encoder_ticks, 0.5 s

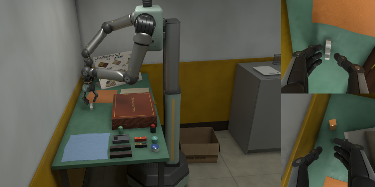R joints 77 25 -124 65 -60 -24 -67, 608 -360 70, 21 -45 -87, -91 -41 0, 30, tips 0 -25 145, 23 23 147, 0 23 147, -23 23 147. L joints 13 -4 -28 82 27 -96 12, 503 60 62, -1 0 -100, -98 -17 1, 31, tips 0 25 145, 23 -24 147, 0 -24 146, -23 -24 147. Torso joints 910. Base. Camera 79 1654 858, 2 -91 -42, -100 -1 -4
2919,2331,637,2790,1365,1774,1291,30,0,-25,145,23,23,147,0,23,147,-23,23,147,2196,2003,1725,2978,2356,956,2179,31,0,25,145,23,-24,147,0,-24,146,-23,-24,147,910,0,0,2048

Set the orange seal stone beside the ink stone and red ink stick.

2903,2369,628,2750,1430,1788,1203,30,0,-25,145,23,24,147,0,22,147,-23,24,147,2183,1980,1761,2921,2338,1029,2160,32,0,25,145,23,-24,147,0,-24,146,-23,-24,147,911,0,0,2048
